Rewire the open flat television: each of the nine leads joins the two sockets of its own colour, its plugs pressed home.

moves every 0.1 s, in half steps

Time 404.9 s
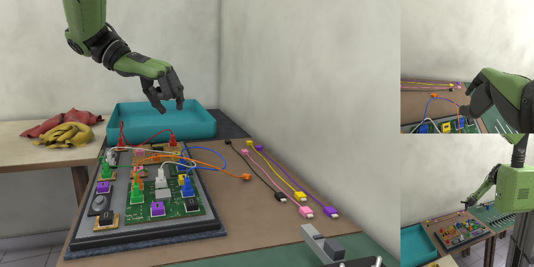C518 R483533396533594509590471468016t515525624i515568625m506544574r490540566e462456340

R518486513458446499500
R514490515456448498500
R513490517454450496500
R515490517452452494500
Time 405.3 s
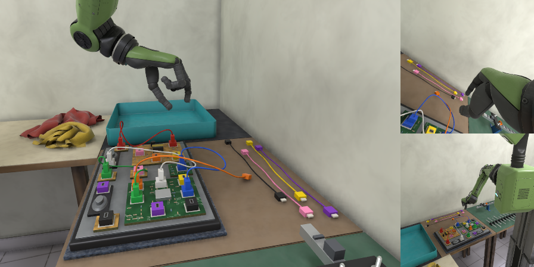C518 R486530398534594493594467510016t515525624i515568625m506544574r490540566e470441352

R517492517450454493500
R522504522454454496500
R529520530459452503500
R540540539463448514500
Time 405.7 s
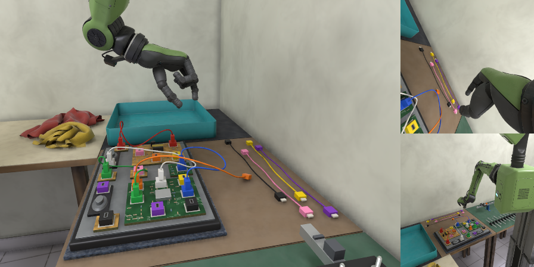C518 R492531402544586474579477558016t515525624i515568625m506544574r490540566e473434363

R547552543468446523500
R548550541473446526500
R542540536477446526500
R530528528486458524500
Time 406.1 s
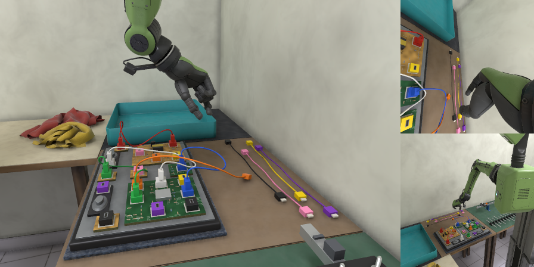C518 R502541410540587472550505586016t515525624i515568625m506544574r490540566e474431369

R517518517494472521500
R512512510497478518500
R511508508497480516500
R509504508497482516500
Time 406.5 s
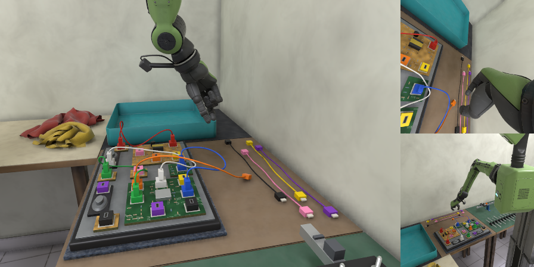C518 R505544413533591475532514594016t515525624i515568625m506544574r490540566e474431370

R507502505498484514500
R506500503498484512500
R506498503498486510500
R506498501498486510500
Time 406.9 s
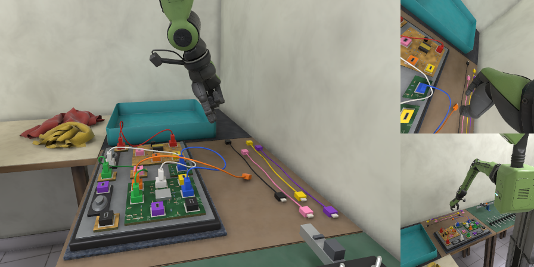C518 R506545414528593477520518596016t515525624i515568625m506544574r490540566e474430371

R506496501500486512500
R506494501500482514500
R506490499500478514500
R507486497500478514500
